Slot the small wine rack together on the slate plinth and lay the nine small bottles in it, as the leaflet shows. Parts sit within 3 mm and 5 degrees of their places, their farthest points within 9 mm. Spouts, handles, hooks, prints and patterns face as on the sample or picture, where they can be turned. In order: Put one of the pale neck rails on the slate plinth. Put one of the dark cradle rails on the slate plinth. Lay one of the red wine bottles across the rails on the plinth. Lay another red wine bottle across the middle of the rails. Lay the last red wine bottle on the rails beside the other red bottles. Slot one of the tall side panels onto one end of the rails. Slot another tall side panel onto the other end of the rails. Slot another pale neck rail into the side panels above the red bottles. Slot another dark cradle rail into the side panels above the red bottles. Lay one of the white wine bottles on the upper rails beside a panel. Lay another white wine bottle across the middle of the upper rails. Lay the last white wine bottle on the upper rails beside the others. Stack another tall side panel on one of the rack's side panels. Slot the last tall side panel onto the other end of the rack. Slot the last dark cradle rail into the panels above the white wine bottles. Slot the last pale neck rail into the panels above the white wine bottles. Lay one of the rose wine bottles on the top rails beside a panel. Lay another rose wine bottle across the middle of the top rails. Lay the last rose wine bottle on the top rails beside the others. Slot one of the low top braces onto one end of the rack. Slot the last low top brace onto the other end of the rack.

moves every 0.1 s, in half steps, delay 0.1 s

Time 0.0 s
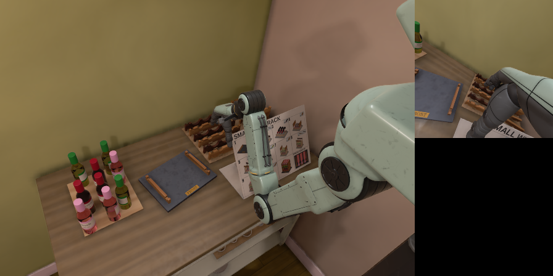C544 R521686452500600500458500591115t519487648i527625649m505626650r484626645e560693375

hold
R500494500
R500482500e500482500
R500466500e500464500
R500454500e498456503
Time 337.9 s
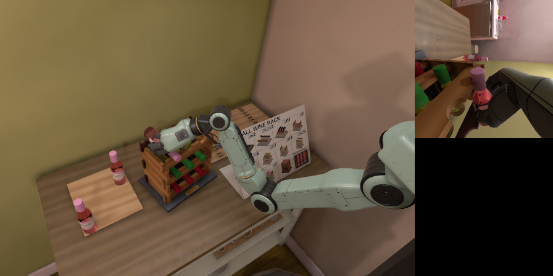C544 R464687434446563555429501430039t520528649i531585650m508587650r486552567e563710395

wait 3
R500500500
Rt500526493i499488497m500487496
Rt500509498i500496499m500495499
Rt500499500i500501500m500501500
hold
Ri500501500m500501500
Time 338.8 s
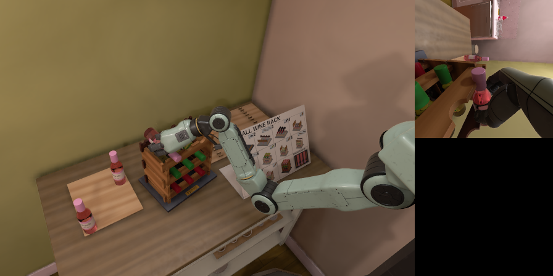C544 R464688434446563555429500430042t520526649i531587650m508588650r486552567e563710394

Rt500500499
Rt500498500i500503500m500503500
Rt500492500i499507500m500507500r500499503
Rr500497507
Rt500496500i500503500m500502500r500497508
Ri500499500r500498508
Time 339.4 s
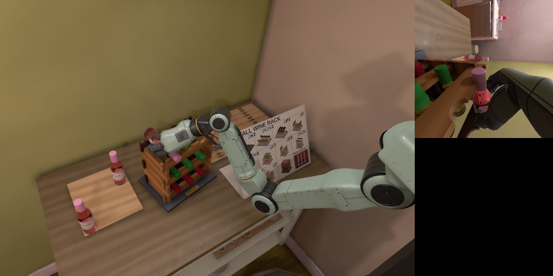C544 R464688434446563555429501430056t519519649i530594650m508595650r486550572e563710394

Rt500501500m500498500
R500498500i500499500r500500503
R506492495r500500502
R515484487
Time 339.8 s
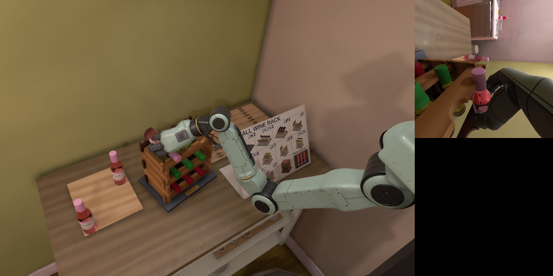C544 R464687434446563555429501430054t519519649i531592650m508593650r486548579e563710394

R522474477t500503500i500497500m500496500
R523466471496502498500t500505500i500495500m500494500
R510458469490506495500i500495500
R486450472483514493500t500504500i500495500m500495500
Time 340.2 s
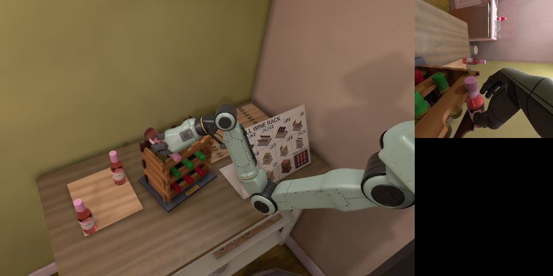C544 R469681429447565555428500431047t520523649i531589650m508589650r486548580e562710394

R465454473476518492500t500504500
R452464471472520490500t500502500m500498499
R446478470471520491500t500509498i500496499m500495498r500500498
R444492470472520493500t500501500i500499500m500500499r501500500
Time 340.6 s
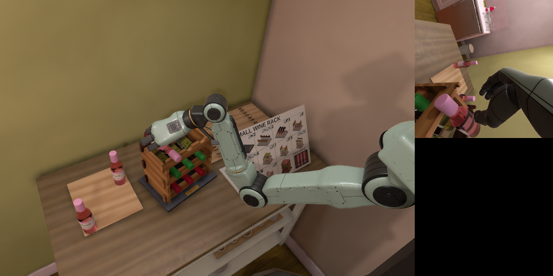C544 R461673422459578548419493442039t520526649i531585650m508585650r486548580e550700394

R441504470473520494500m500501500
R438512470472520496500m500502501r500500501
R437516468472520496500i500501500
R435516467472520496500
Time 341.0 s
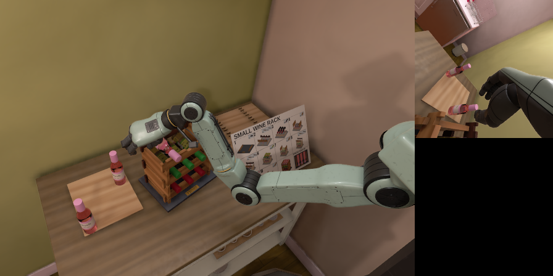C544 R448675415471589535410487458038t520528649i531584650m508585649r487548579e542692391

R434516465473520497500
R434520465475522496500
R434520463473522494500
R435520461475522496500
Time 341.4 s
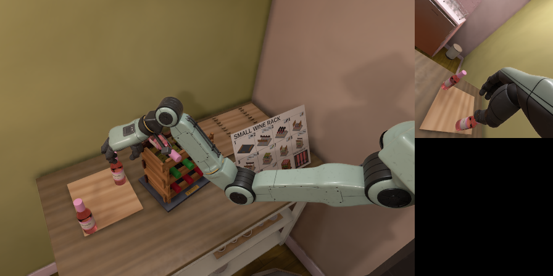C544 R433679406480596520404485477038t520527649i531585650m508585650r486548580e535685387

R438520461475524496500
R438522461475524496500
R441520461476524497500
R443522460476524497500
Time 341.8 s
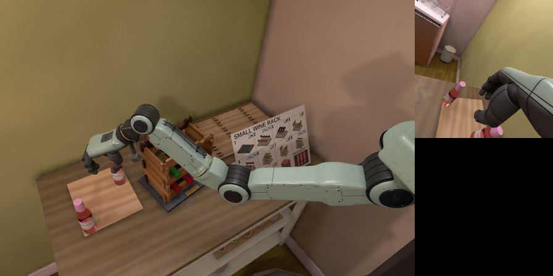C544 R420683397487599503401487498038t520527649i531585650m508585650r486548580e529676382

R444522462476524497500
R447524462476526497500
R451526466476526497500
R455528468476526497500
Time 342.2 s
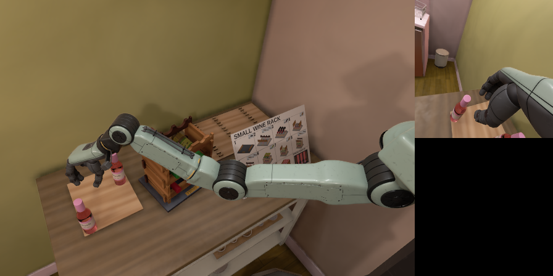C544 R408688387490599486402493520038t520527649i531585650m508585650r486548580e523666378

R463530471479524500500
R473530479482520500500
R484528488487514501500
R492524497494508500500
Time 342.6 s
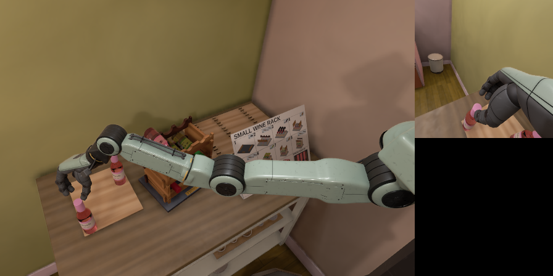C544 R400694381489596473407500536038t520527649i531585650m508585650r486548580e520657375

R497520500
hold
hold
hold
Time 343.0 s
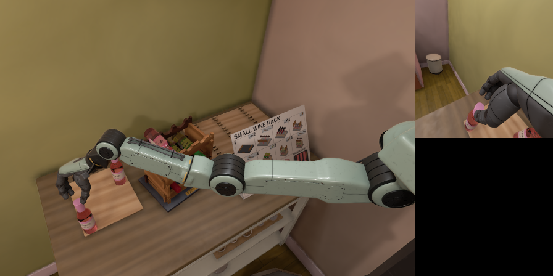C544 R399698380489595472408500538038t520527649i531585650m508585650r486548580e520656375

R500514500
R499528501
R500536500
R500536500
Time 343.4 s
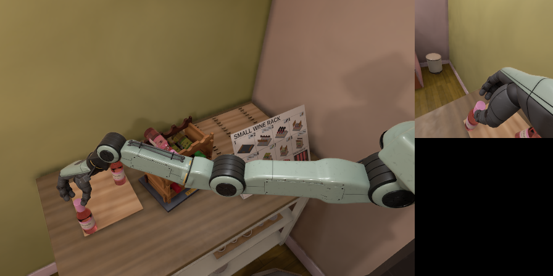C544 R399702381489595472408500538038t520527649i531585650m508585650r486548580e520656375

R500532500
R500524500
hold
hold
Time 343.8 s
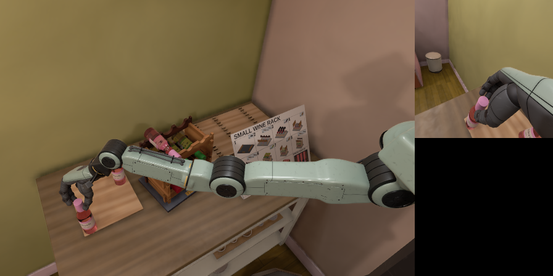C544 R399708380489595472408500538038t520527649i531585650m508585650r486548580e520658375

R500500500t500502500i500499500m500499500
Rt500506500i500495500m500495500
Rt500509500i500492500m500492500
Rt500511500i500490500m500489500
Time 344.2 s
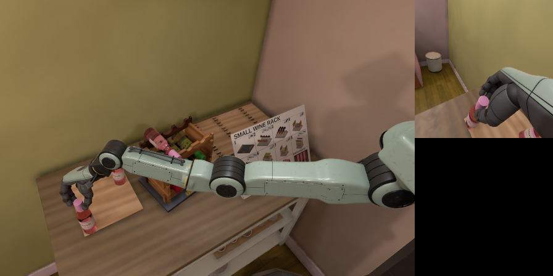C544 R399708380489595472408500538032t520531649i531582650m508582650r486548580e520658375

Rt500504500i500496500m500497500
Rt500507497i500499499m500499498r500500499
Rt502520493i499494497m500494496r500500497
Rt503530487i498488495m499487493r500500496
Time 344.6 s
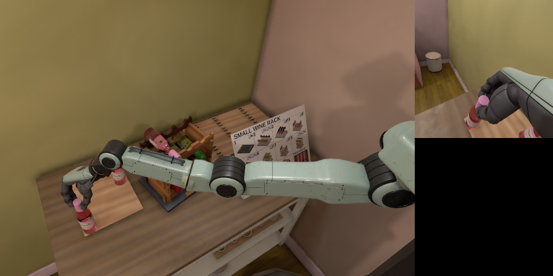C544 R399708380489595472408500538022t520536648i531577650m508578649r486548579e520658375

Rt503528489i498487495m499486494
Rt502525491i498486496m499485495r500500497
Rt501518495i499490498m500489497r500500497
Rr500500497
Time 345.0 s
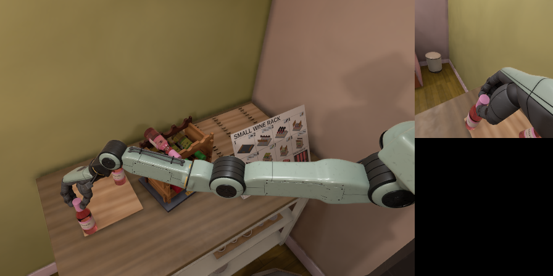C544 R399708380489595472408500538019t520539647i531576649m507577649r487548575e520658375

Rt501519494r500501497
Ri498491497r500501497
R501498501500506500500
R503498500500512500500r500501497
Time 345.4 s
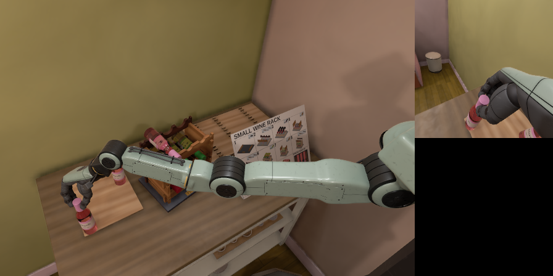C544 R399708381488595472408500539019t520538648i531576649m508577649r486549571e520658375

R501498499500518500500
R501498499500526500500
R503498497500530500500r500502499
R503498497501532501500t502523492i499489497m500488495
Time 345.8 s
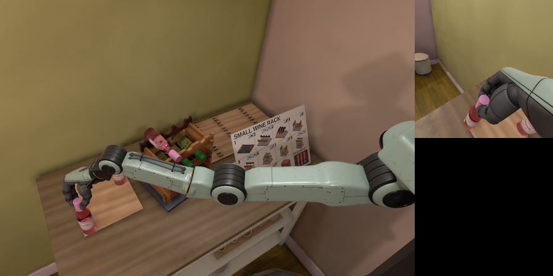C544 R399708381484595474416500554019t520538648i530576649m508577649r486550568e521663372

R503498500500532500500t502526490i498488496m500486494r500501499
R501498499500530500500t503529489i498486495m499485493
R501498499501526499500
R503498497501522499500
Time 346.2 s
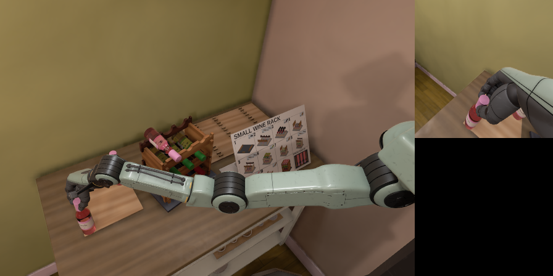C544 R399708381478595479431500572019t520538648i531575649m508576649r486552567e522666367

R501498499500516500500t502523492i498490497m500488495
R503498500500510500500t501515495i499494498m500492497
Rt500505498i500498499m500497499
Rt500500499i501500500m499500500
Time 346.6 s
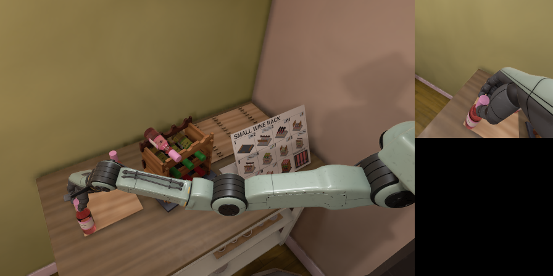C544 R400708380476595481439500579019t520538648i531576649m507577649r486552567e521664364

Rt500499500m500501500
Ri500501500
Ri499501500m500501500
Rt500499500i499503500m500503500
